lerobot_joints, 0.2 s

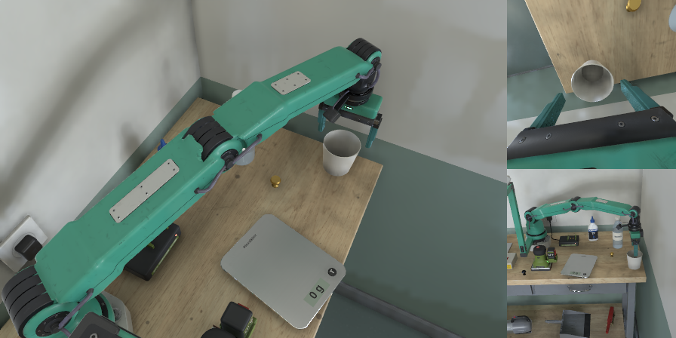R joints 24 65 29 83 -24, 612 -277 121, 4 -2 -100, 0 100 -2, 103. Camera -53 -377 828, 54 27 -80, 45 -89 0
{"j1.pos": 24.4, "j2.pos": 65.1, "j3.pos": 29.0, "j4.pos": 83.3, "j5.pos": -24.3, "grip.pos": 94}

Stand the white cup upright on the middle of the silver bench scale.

{"j1.pos": 24.3, "j2.pos": 66.2, "j3.pos": 30.2, "j4.pos": 81.7, "j5.pos": -24.3, "grip.pos": 94}
